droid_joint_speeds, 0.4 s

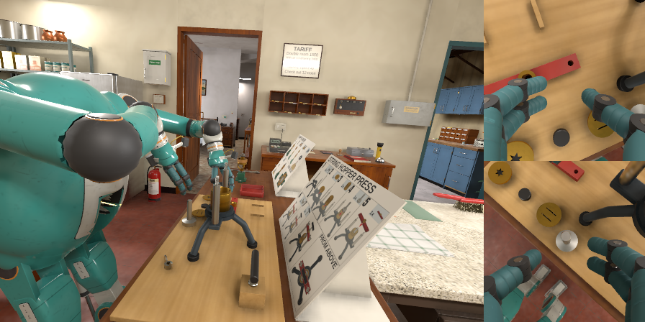R joints 88 37 -67 135 -118 86 -20, 330 42 151, 32 34 -89, 70 -71 -2, 48, tips 0 -33 146, 12 32 147, -12 32 147. L joints 55 68 -43 125 -111 75 -45, 444 186 97, 31 -25 -92, -36 -92 13, 36, tips 0 27 145, 12 -26 147, -12 -26 146. Torso joints 472. Base. Camera 563 -615 395, -8 97 -22, 99 9 7

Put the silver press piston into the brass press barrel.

[0.00, 0.00, 0.00, 0.00, 0.00, 0.00, 0.00, 0.62, 0.000, 0.000, 0.000, 0.000, 0.000, 0.000, 0.000, 0.000, 0.000, -0.05, -0.01, -0.07, 0.25, -0.65, 0.35, 0.92, 0.72, 0.000, 0.000, 0.000, 0.000, 0.000, 0.000, 0.000, 0.000, 0.000, 0.000, 0.000, 0.000, 0.000]
